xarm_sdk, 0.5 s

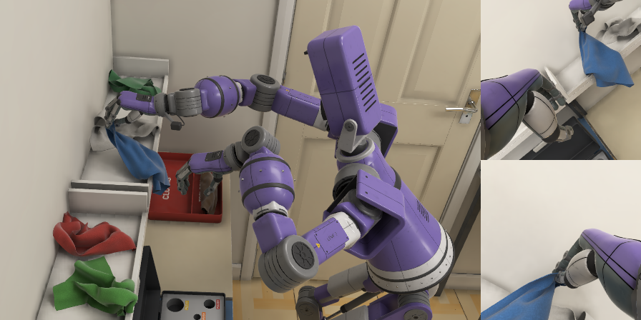R 754 52 445, 65 14 -75, 73 16 66, 0, tips 13 44 124, 21 49 125, 2 49 126, -13 46 122. L 471 206 412, 21 1 -98, -98 -5 -21, 38, tips 15 -20 124, 21 -73 125, 4 -73 125, -13 -73 122. Base. Camera 242 1267 1305, 10 -80 -59, -98 -19 9
right.set_servo_cartesian([753.6, 51.8, 444.8, 138.4, 0.0, 102.0])
right.set_gripper_position(0)
right.move_thumb(12.7, 43.5, 123.9)
right.move_index(21.2, 49.3, 125.4)
right.move_middle(1.7, 48.7, 126.4)
right.move_ring(-12.5, 46.5, 121.9)
left.set_servo_cartesian([470.6, 206.1, 412.4, -168.0, -0.2, -87.4])
left.set_gripper_position(339)
left.move_thumb(14.5, -19.9, 123.9)
left.move_index(21.1, -73.1, 125.0)
left.move_middle(4.0, -73.2, 125.3)
left.move_ring(-12.9, -73.4, 121.9)
base.move(0.0, 0.0, 0.0)

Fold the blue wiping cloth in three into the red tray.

right.set_servo_cartesian([780.4, 29.8, 401.5, 138.3, -0.1, 102.1])
right.move_thumb(19.5, 76.8, 105.7)
right.move_index(18.8, 27.6, 114.8)
right.move_middle(5.5, 37.0, 119.7)
left.move_thumb(14.8, -20.1, 123.9)
left.move_index(21.2, -73.1, 125.0)
left.move_middle(4.1, -73.4, 125.7)
left.move_ring(-12.8, -73.2, 122.3)
base.move(0.1, -0.2, 0.0)
